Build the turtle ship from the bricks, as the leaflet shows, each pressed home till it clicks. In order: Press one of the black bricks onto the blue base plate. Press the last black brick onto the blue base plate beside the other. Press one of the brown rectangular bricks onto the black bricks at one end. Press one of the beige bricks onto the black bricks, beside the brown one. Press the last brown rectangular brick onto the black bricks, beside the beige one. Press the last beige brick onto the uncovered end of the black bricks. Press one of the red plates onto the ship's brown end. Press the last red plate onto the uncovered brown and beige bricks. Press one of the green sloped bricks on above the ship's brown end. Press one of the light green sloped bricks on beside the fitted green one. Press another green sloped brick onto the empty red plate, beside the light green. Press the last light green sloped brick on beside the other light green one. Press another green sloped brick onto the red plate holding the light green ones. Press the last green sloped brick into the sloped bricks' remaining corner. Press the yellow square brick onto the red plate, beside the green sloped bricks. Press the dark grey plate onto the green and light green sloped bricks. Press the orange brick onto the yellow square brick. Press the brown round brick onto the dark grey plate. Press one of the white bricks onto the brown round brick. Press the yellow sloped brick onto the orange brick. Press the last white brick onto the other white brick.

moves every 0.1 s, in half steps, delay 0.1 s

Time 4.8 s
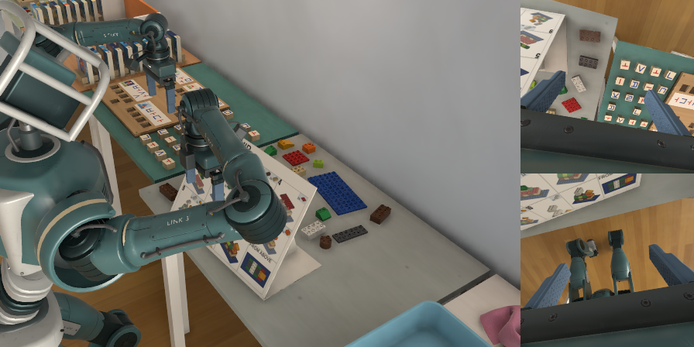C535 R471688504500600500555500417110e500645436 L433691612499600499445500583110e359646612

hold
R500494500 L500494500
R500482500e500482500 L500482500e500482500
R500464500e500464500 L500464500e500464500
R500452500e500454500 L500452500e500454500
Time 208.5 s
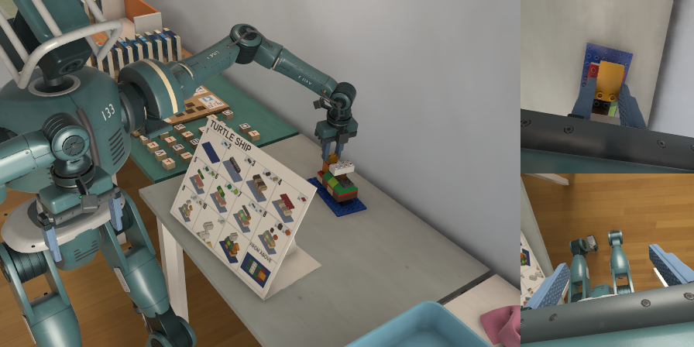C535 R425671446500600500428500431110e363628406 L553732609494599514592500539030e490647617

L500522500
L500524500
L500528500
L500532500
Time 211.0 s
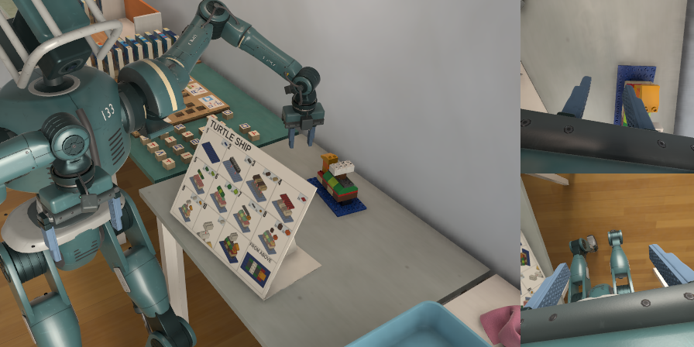C535 R425671446500600500428500431110e363628406 L528723612498599512598500518044e466633627

L384554513493532501500e427482510
L386554512494532500500e430486508
L386554512493532501500e449482499
L387554510494532502500e487460485
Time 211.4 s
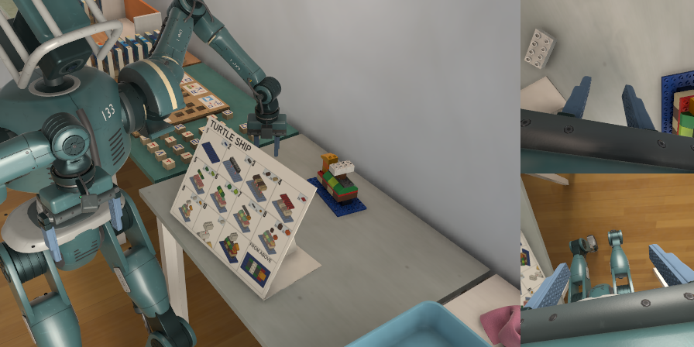C535 R425671446500600500428500431110e363628406 L503734615501600507600500494044e450629630

L393550511494532502500e522452476
L406544510494532502500e541464477
L430536508494526502500e541484486
L454528505496520501500e526502496
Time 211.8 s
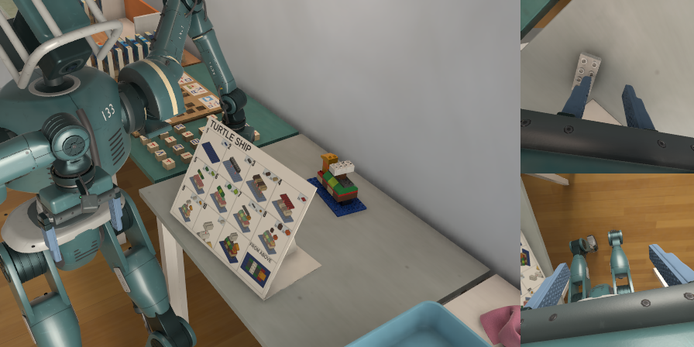C535 R425671446500600500428500431110e363628406 L481745617501600502596500471044e452621626

L479520503
L493514501500504500500
L500508500
hold
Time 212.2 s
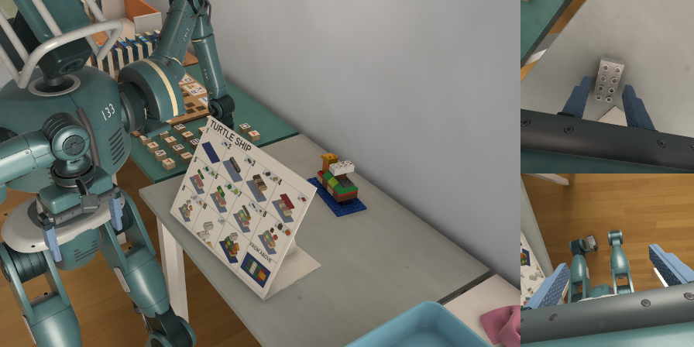C535 R425671446500600500428500431110e363628406 L474750617500600500592500462044e454623627

hold
L502510499
L502518499500498500500
L500520500
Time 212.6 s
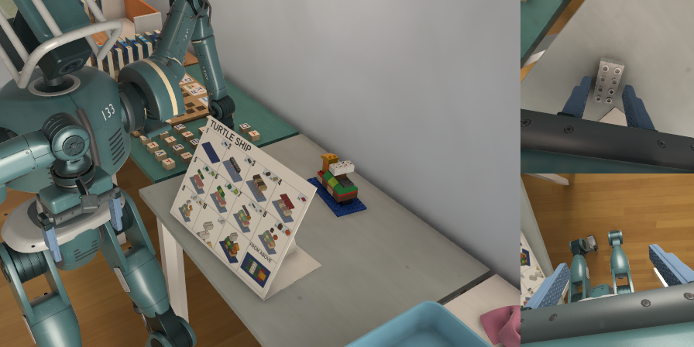C535 R425671446500600500428500431110e363628406 L474751617500600500592500462044e454625628

L500516500
L500512500
L500508500
hold
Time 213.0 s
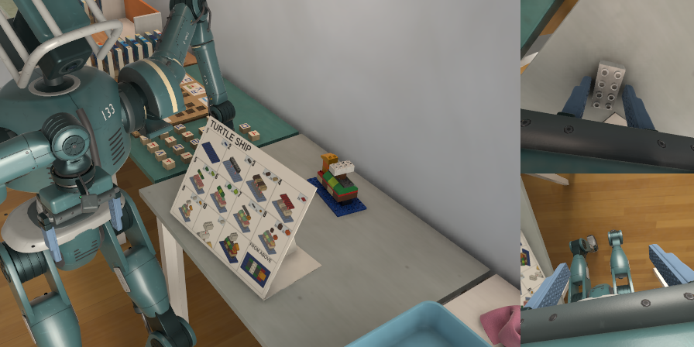C535 R425671446500600500428500431110e363628406 L474754617500600500593500462044e454628629

L500502500
L500502500500500500473
hold
hold
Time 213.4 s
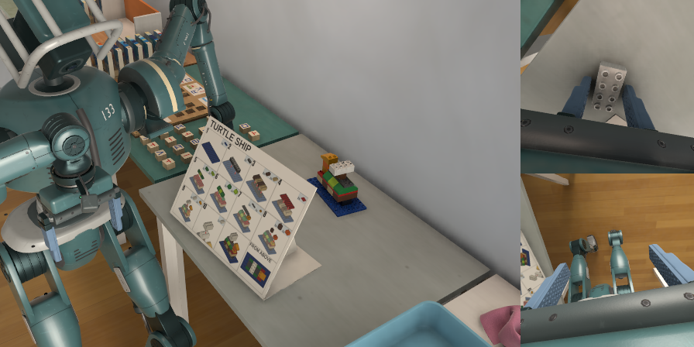C535 R425671446500600500428500431110e363628406 L474755617500600500593500463042e454628629

hold
hold
hold
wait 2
L506486498500502500500
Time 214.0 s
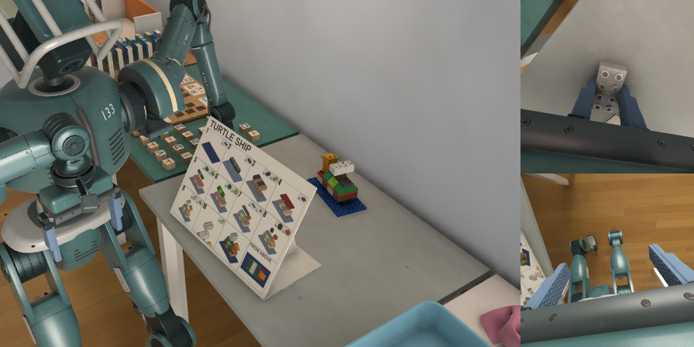C535 R425671446500600500428500431110e363628406 L474755617500600500593500462030e454629629

L519472494
L548460488500508500500
L578452480500514500500
L598444473500522500500e526472478
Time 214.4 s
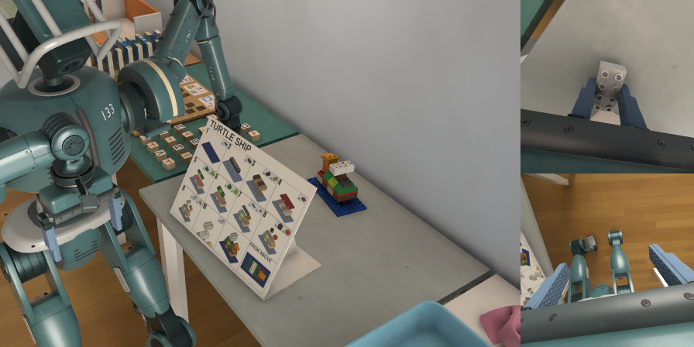C535 R425671446500600500428500431110e363628406 L481748616500600500591500458030e458623626

L608438469500526500500e502490493
L611436470500528500500
L610438468500530500500
L611438470500530500500
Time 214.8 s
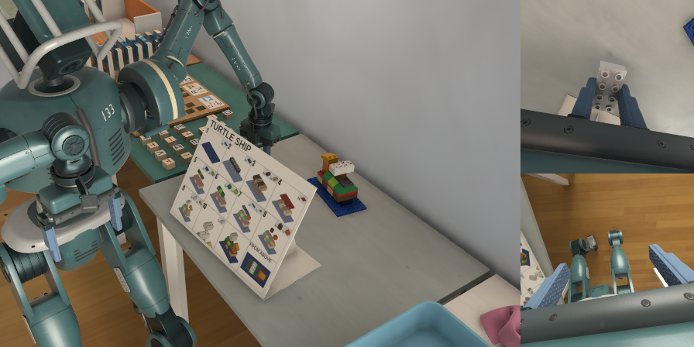C535 R425671446500600500428500431110e363628406 L504735609500600500581501442030e461620623

L614436470499528498500e530526504
L610438471499528498500e535528501
L607442471500530500500e547532496
L603458472500530500500e557538490
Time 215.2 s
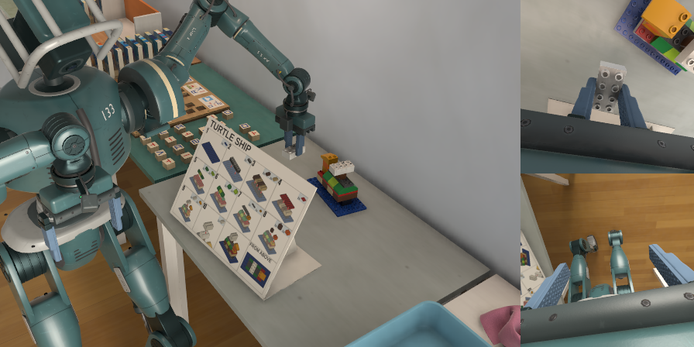C535 R425671446500600500428500431110e363628406 L531720602500600500564500423030e471626623

L597478474502528499500e562546486
L597500474502528499500
L597512474499526498500
L575522480500522500500
